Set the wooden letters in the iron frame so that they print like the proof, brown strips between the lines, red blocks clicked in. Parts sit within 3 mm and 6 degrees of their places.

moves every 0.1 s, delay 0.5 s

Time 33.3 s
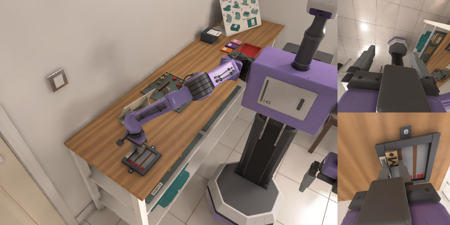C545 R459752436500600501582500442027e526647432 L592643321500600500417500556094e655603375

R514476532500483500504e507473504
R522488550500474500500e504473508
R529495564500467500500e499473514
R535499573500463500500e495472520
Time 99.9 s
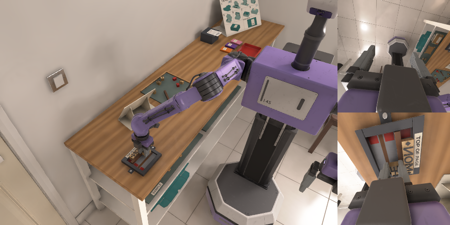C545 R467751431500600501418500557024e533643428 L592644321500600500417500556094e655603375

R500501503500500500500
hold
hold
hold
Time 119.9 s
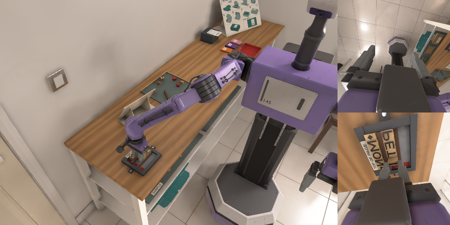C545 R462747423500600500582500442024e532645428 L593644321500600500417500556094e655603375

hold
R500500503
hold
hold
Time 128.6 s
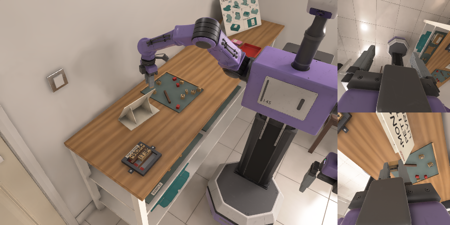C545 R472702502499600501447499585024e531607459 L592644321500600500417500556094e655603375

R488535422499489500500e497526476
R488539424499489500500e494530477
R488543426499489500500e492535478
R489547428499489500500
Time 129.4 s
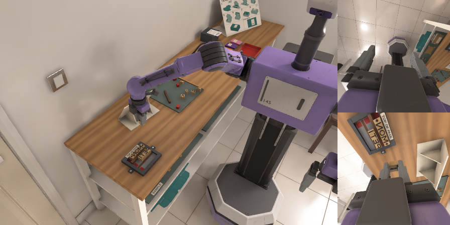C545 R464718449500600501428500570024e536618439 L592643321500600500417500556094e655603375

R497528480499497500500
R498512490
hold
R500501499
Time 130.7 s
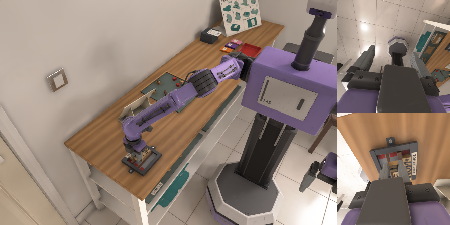C545 R460744420500600500418500558024e529642432 L592644321500600500417500556094e655603375

R500512500
R501508501
R500504502
R500502503
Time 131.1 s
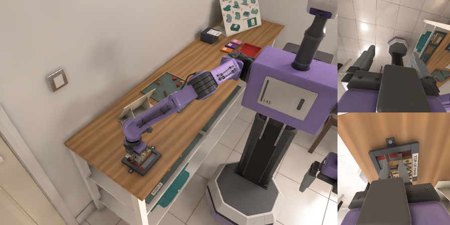C545 R460747420500600500419500558024e528645431 L592644321500600500417500556094e655603375

hold
hold
R500501502
hold
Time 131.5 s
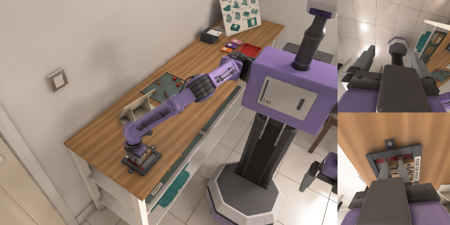C545 R460751420500600500419500558024e527648431 L592644321500600500417500556094e655603375

hold
R500501501500500500510
R500501500500500500503
hold
R498500500
R499497499
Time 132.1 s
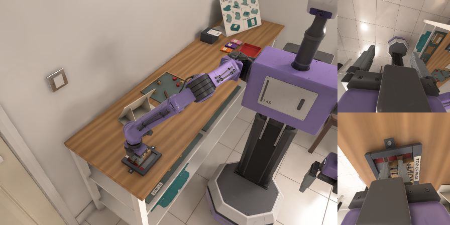C545 R460752421500600500418500558024e527647431 L593644321500600500417500556094e655603375

R500491499
R500476500
R501460500e510474499
R501441500e515464500
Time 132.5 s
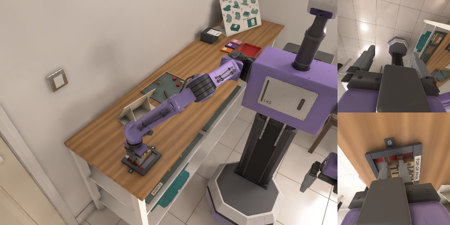C545 R460752421500600500418500558027e527647431 L593644321500600500417500556094e655603375

R501428500500500500491e518458502
R501422500e518456506
R500424502e517460508
R502437507500503500500
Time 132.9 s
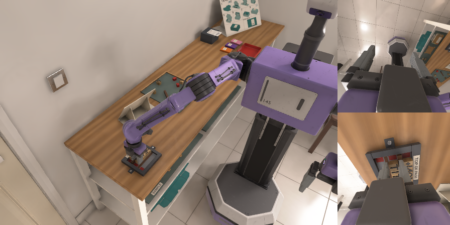C545 R460749421500600500418500558027e528645431 L592644321500600500417500556094e655603375

R504452516500508499500
R508467532500516499500
R511476549501524499500
R515481565501531500500e514476510
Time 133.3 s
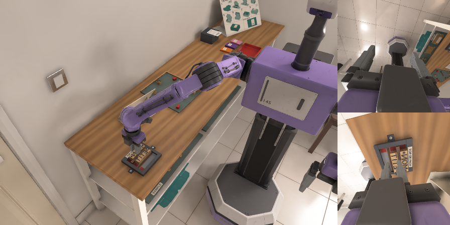C545 R460728421500600500418500558018e533632432 L592643321500600500417500556094e655603375

R518483575500536500500e513478511
R520485580500538500500e510480512
R520487582500540500500e505482514
R520490583500540499500e500485515
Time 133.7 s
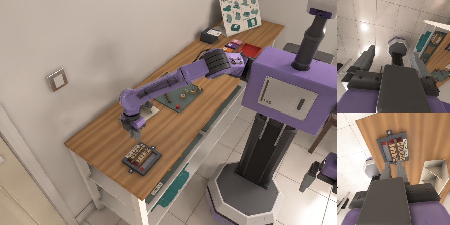C545 R461709425500600499423500564018e538621435 L593644321500600500417500556094e655603375

R520493584500540499500e495489516
R520496584501540499500e490492518
R520499584501540500500e485494519
R520501584501540500500e480496522
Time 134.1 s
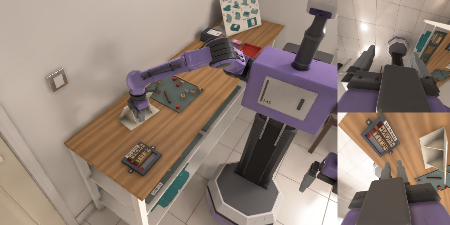C545 R466703448499600500453500588018e542613439 L593644321500600500417500556094e655603375

R521504585501540500500e475499525
R520506585501541499500e470503529
R520509584501541500500e467506534
R520512584501541500500e465509539
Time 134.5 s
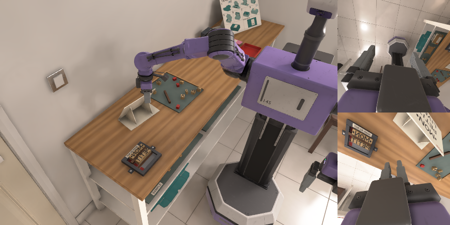C545 R473700476500600499497501600018e541609445 L592644321500600500417500556094e655603375

R520514584501540500500e464512544
R520516583501539500500e465515548
R518519580501538500500e467518551
R516525569501533500500e471520549
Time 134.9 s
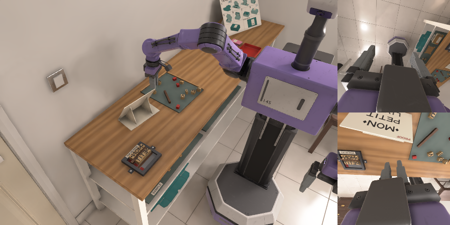C545 R479701504500600499542501591018e534608453 L593644321500600500417500556094e655603375

R513532555501527500500e475522544
R509543536501518500500e479524535
R505553521501510500500
R501561509
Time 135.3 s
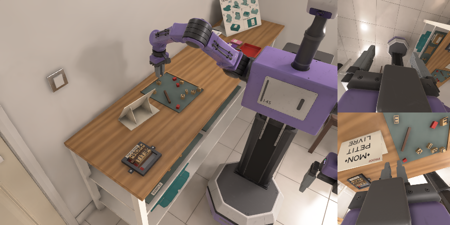C545 R486705531500600499579501562018e522611467 L592644321500600500417500556094e655603375

R500565504
R499561502
R500552501
R500536500
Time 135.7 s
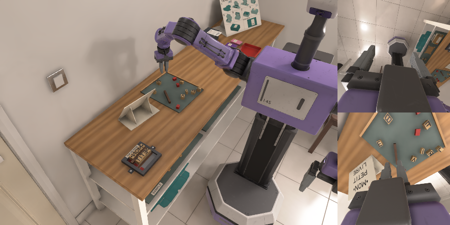C545 R491715551500600499595500533018e514617483 L592643321500600500417500556094e655603375

R500521500
R500509500
hold
hold
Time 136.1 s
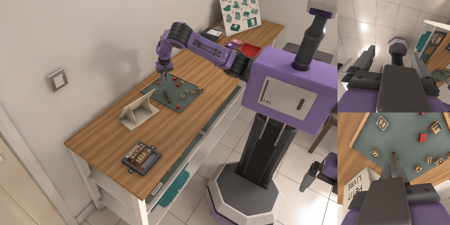C545 R491736553500600499596500529018e508627492 L592644321500600500417500556094e655603375

hold
R500504500
R500508500e498505500
R500515499e496511502
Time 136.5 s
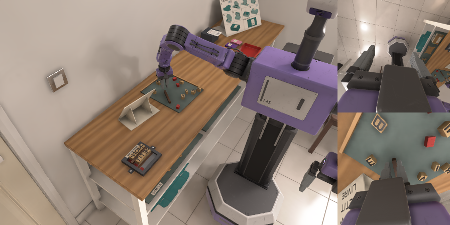C545 R491746553500600500596500529018e507631496 L592643321500600500417500556094e655603375

R501519500e496513506
R501518500e497511506
R500513500e499506506
hold
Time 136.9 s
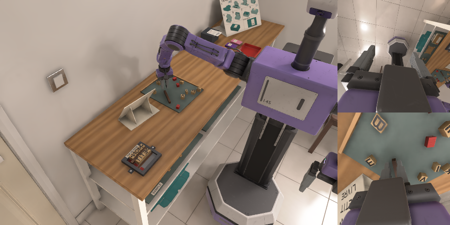C545 R491746553500600500596500529018e507631496 L592643321500600500417500556094e655603375

hold
hold
hold
R500500500500500500489
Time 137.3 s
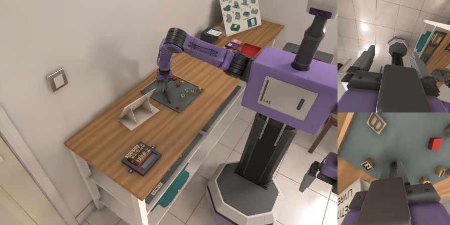C545 R491752553500600500596500529018e505635498 L592644321500600500417500556094e655603375

hold
hold
hold
R500500500500500500496
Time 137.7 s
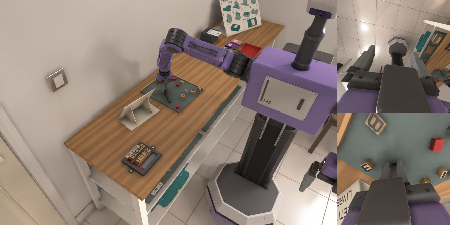C545 R491753553500600500596500529018e505636499 L593644321500600500417500556094e655603375

R500500500500500500504
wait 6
R500497500
R500491500
R500477500
R501462500
R501444500
R501430500
R500424499e515467469
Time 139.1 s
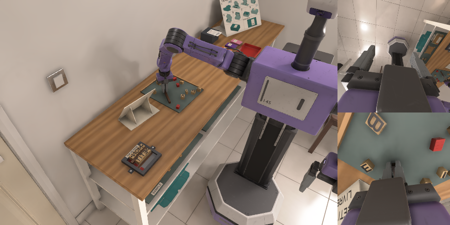C545 R491753553500600500596500529011e505636499 L592644321500600500417500556094e655603375

R500425499
R500436495500498499500
R498450488500495499500
R495465473500487499500
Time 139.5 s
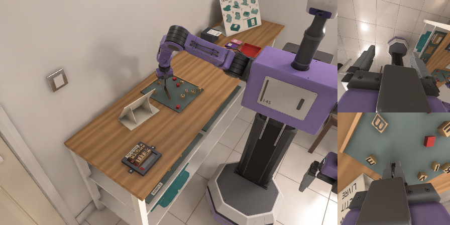C545 R491742553500600500596500529011e507630494 L592643321500600500417500556094e655603375

R490475457500480500500e518484463
R487480441500472500500e523485455
R485483429500468500500e528486451
R484484422499465499500e532487451
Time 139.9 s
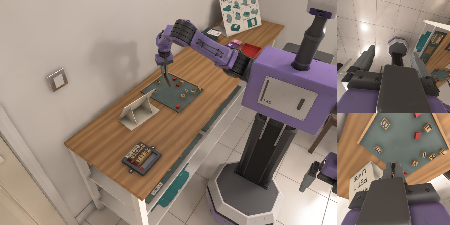C545 R491718553499600500595500530011e512619484 L593644321500600500417500556094e655603375

R483486420499463499500e534489454
R482489419499463499500e534492459
R482491419499463500500e534494463
R482493418499463500500e532496468
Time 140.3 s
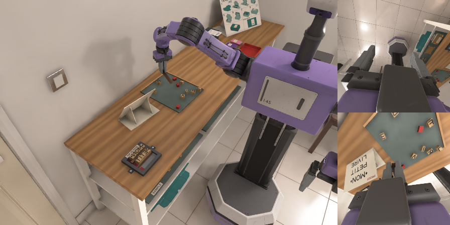C545 R488708541500600501588500548011e519613472 L592643321500600500417500556094e655603375

R482495418499463500500e529498472
R482497417499462500500e525501476
R482499417499463500500e521504479
R482502417499463500500e516506481
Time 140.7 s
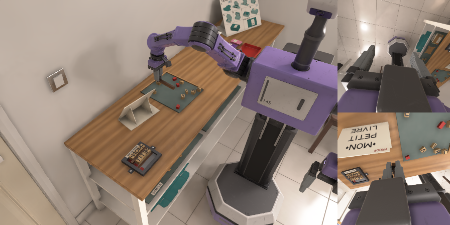C545 R483703514500600501561499579011e530609456 L593644321500600500417500556094e655603375

R482504417499463500500e510509483
R482507417499463500500e505511485
R481509417499463500500e500514486
R481511417499463500500e495517487
